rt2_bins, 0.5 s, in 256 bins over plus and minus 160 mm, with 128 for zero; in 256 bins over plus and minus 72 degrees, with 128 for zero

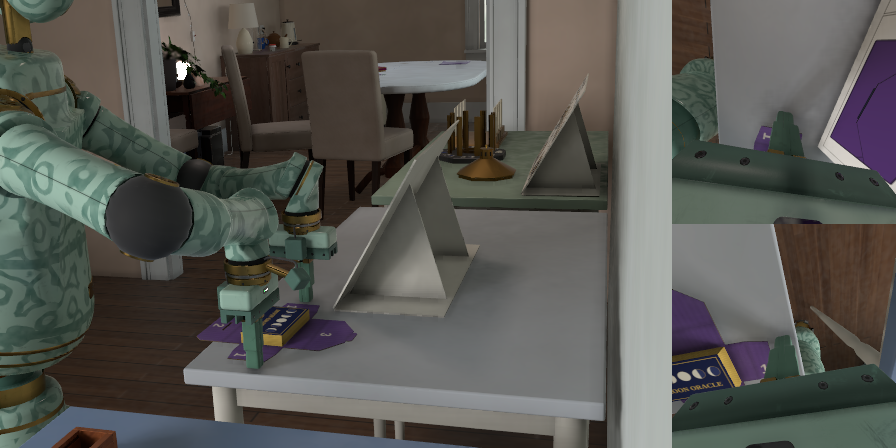R 403 -225 16, -1 -2 -100, -45 -89 2, 0. L 515 39 14, 0 1 -100, 88 -47 0, 0. Base. Camera 340 -1429 530, 15 95 -26, 98 -17 -5

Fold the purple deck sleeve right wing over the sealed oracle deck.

0 129 130 124 128 128 126 255 128 126 123 129 128 128 255 128 128 128
